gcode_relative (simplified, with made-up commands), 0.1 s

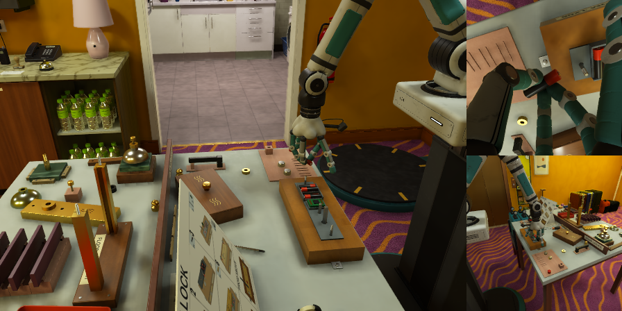R 474 -8 102, 0 -1 -100, 94 33 0, 10, tips 0 -16 146, 94 -31 144, 7 9 146, -7 10 145, -89 -29 145. Base. Camera 810 996 662, -9 -88 -47, -99 11 -1

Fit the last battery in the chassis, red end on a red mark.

G91 G1 X1.1 Y13.6 Z1.6 A-0.2 B0.0 C7.8 S0.0
